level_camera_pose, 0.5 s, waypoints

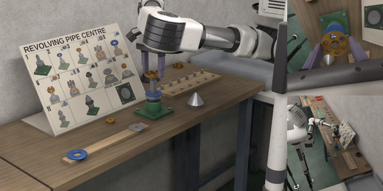R 23 513 1509, 0 100 0, -72 0 69, 58. Base. Camera 1524, -1 37 93, 100 2 0
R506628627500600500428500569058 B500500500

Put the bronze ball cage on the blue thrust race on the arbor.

R506632627499600500428500569050
